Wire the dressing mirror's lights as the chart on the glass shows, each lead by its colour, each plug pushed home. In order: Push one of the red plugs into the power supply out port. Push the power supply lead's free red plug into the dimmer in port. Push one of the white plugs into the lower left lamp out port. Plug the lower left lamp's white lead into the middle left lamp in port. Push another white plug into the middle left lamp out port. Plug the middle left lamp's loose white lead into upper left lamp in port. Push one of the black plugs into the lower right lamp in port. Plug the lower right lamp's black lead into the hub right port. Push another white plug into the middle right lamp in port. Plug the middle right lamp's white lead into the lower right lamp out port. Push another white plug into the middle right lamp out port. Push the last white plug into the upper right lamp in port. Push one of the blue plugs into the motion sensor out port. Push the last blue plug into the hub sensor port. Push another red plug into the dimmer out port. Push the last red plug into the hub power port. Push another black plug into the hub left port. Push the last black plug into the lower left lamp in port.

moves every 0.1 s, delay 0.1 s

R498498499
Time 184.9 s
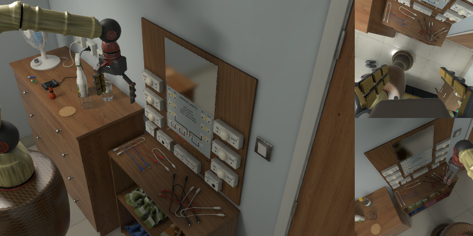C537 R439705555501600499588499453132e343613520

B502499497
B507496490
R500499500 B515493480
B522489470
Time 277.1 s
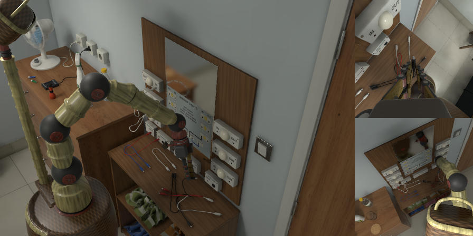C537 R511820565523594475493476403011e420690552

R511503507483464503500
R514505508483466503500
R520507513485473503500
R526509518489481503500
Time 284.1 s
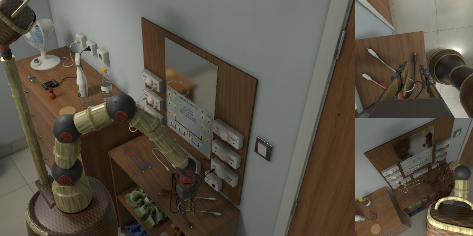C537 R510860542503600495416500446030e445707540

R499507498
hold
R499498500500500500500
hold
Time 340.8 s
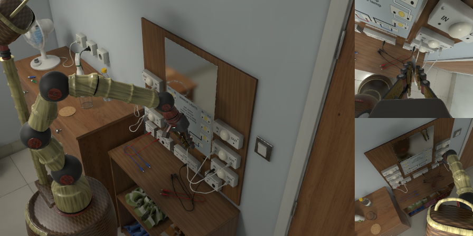C537 R512775569539591512578474443010e388680537

R532484511515517504500
R532489512509510502500
R529492512504505500500
R521495511
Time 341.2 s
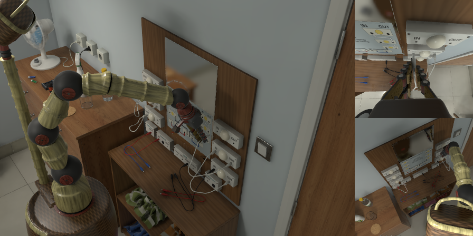C537 R526770573538590521565490424010e400681539

R513496508
R505497504
hold
hold
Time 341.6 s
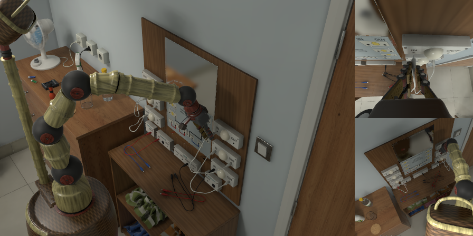C537 R532769576539590521564490424010e406682540

hold
hold
hold
hold
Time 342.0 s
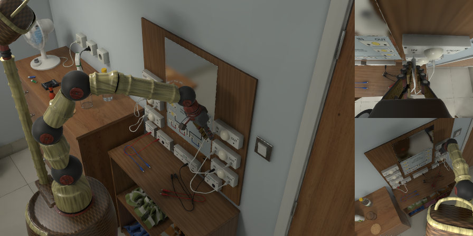C537 R532769576539590521564490424010e406682540

R498498500
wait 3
R500499501
R502498502
R503498502501500499500
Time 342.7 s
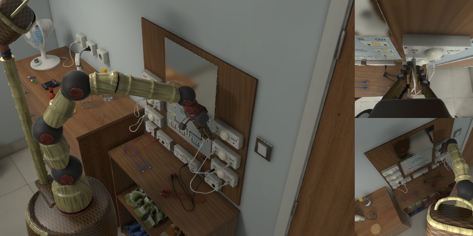C537 R532769577539590521564490424010e406682540

R503498503
R502499503
R503498503
R503499503
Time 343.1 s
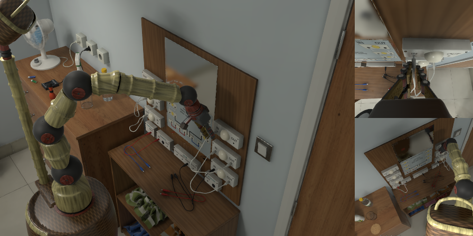C537 R533769578539589522564490424010e407682541

R503499503
R503499503500500499500
hold
hold
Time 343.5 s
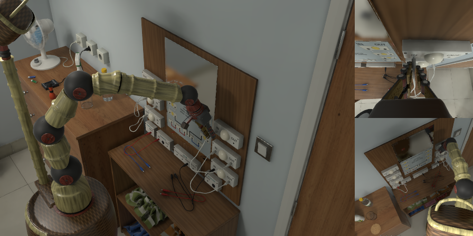C537 R534769578539589522564490424010e409682541

hold
R502498503
R503498503
R504498504
R506498505
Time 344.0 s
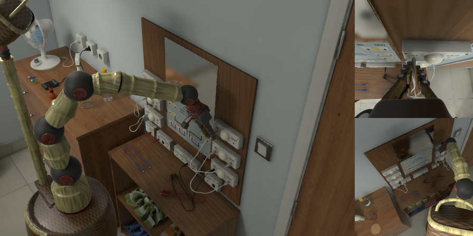C537 R534769579539590521564490424010e410682542

R506499505
hold
hold
R501498502
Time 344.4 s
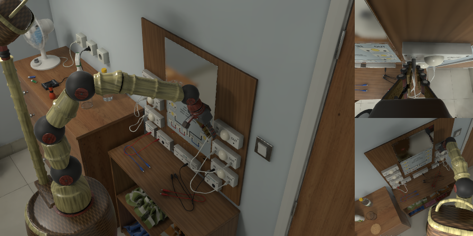C537 R535769579539590521564490424010e411683542

R499498500500500500500
R498498500
R497498499500500500514
hold
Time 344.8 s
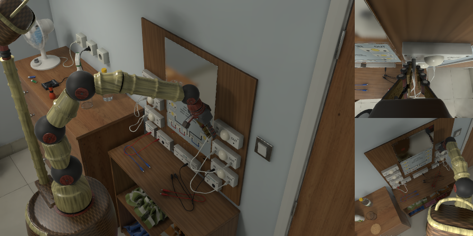C537 R535769579539590521564490424010e410682542

hold
hold
hold
hold
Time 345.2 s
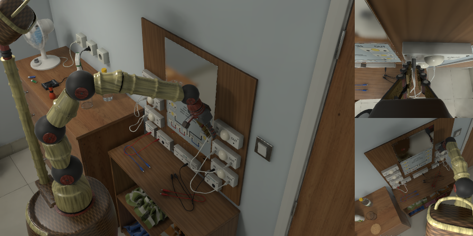C537 R535769579539590521564490424015e409682542

R499499500
hold
R498497499
R490488495
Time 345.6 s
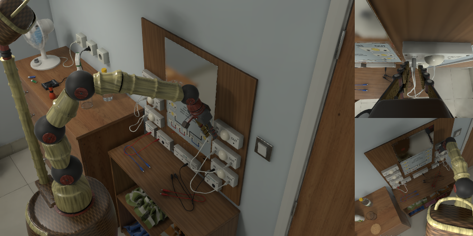C537 R535769579539590521564490424024e409682542

R480481493500501500500
R465486495501505502500
R454500500502510505506
R456519507503514507500
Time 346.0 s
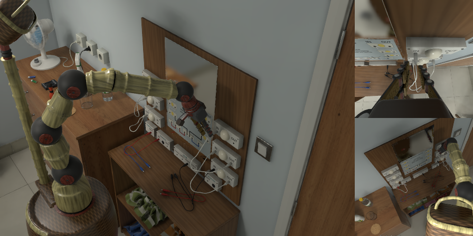C537 R527765577539590521562491422024e401680540

R464534512503518509500
R471544514503520510500
R475545514504521509500
R476545513503521509500
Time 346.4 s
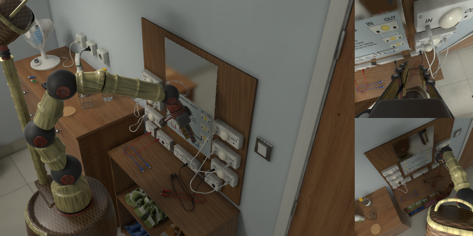C537 R511778582533593516540501409030e395680540

R477544513503521509500
R478546514503522508500
R480546514502522508500
R480545516502522507500
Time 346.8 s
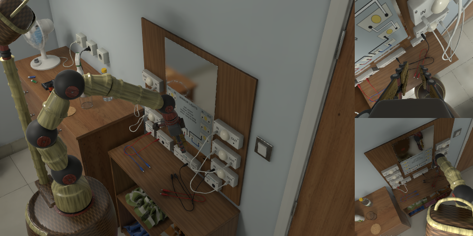C537 R502798588526596510509508401030e400683543

R479545518501522507500
R477544520501521506500
R476542522501521506500
R475541523501520505500
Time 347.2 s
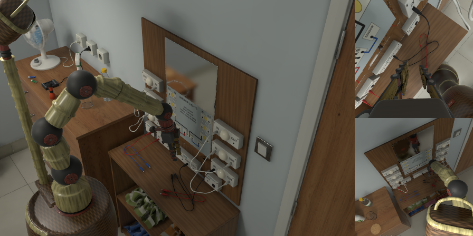C537 R493818596518598505475509403030e409687551

R474540526500519505500
R472538528500518505500
R471537529500518504500
R470537530500517503500
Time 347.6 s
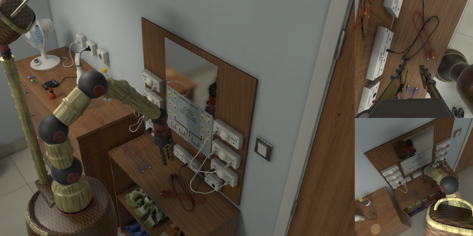C537 R482836608511599499448505415030e416694562

R470537531500515503500
R470536530500513503500
R473534528500511502500
R477530524500508502500
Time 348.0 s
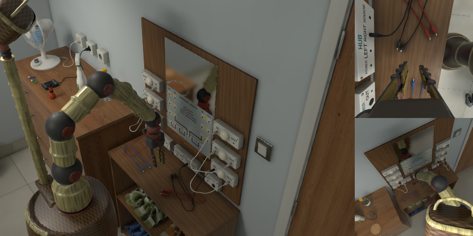C537 R470853622506600496430501429030e420704576

R481525519501505501500
R488519512
R493514506501501501500
R497507502
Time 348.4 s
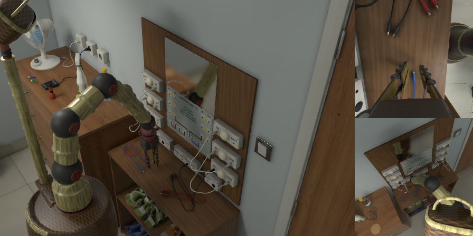C537 R462865631505600494424500435030e421711586

R499501500501500500500
hold
hold
hold
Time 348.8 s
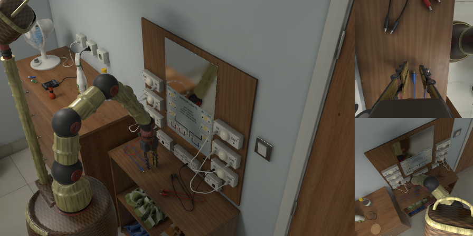C537 R461867632504600495424500435030e421713587

hold
R501499498
hold
hold
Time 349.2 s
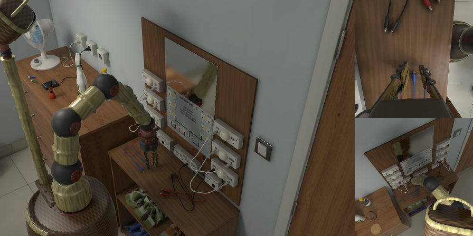C537 R461867632504600495424500435030e422713587

R500498499
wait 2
R497502503500500500494
R494506508
R491507512
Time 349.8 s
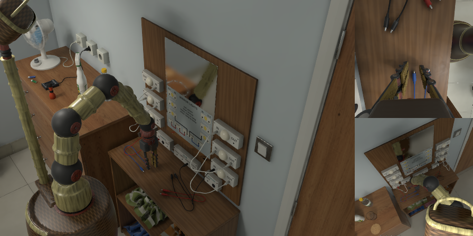C537 R460868633504600495424500435030e422713588

R490504513501499500500
R488503512
R488502510
R491502509
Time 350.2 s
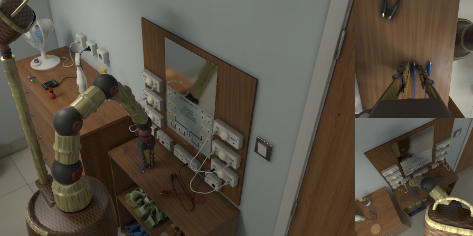C537 R455871639504600495424500435024e420716593

R494502507
R496501503
R498500500
hold
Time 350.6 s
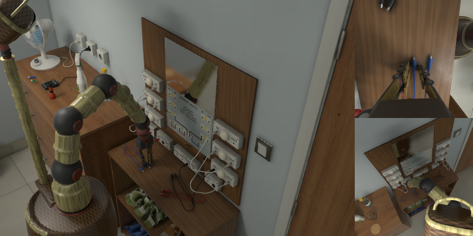C537 R454872641504600495424500435025e419717594

R499500499500500500476
hold
hold
hold
hold
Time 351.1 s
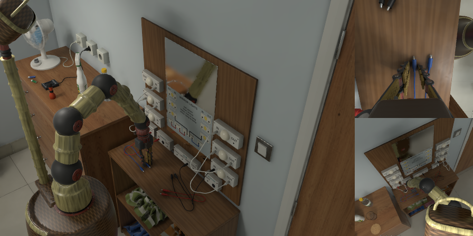C537 R454872642505600496424501435024e419717594

hold
hold
hold
hold
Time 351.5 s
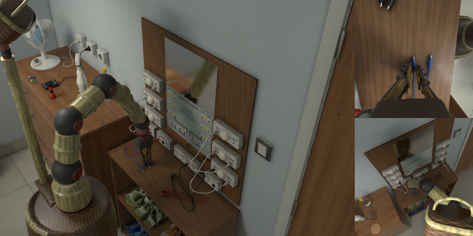C537 R454872642504600496424500435011e419717594

hold
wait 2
R506497489
R513495477
R520492465
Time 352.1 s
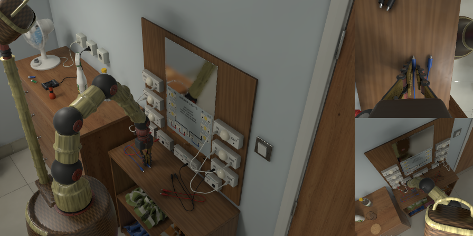C537 R454872640504600495424500435010e419717594

R524489455
R524488448
R522487445
R520487443
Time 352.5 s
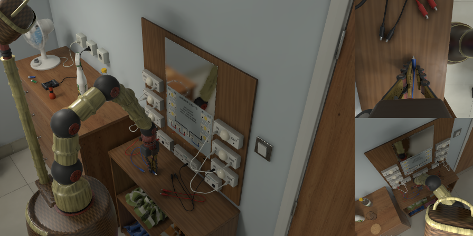C537 R464869622504600496424501435010e424712582

R519488442
R518489441
R517490441499498500500
R516492442499493499500
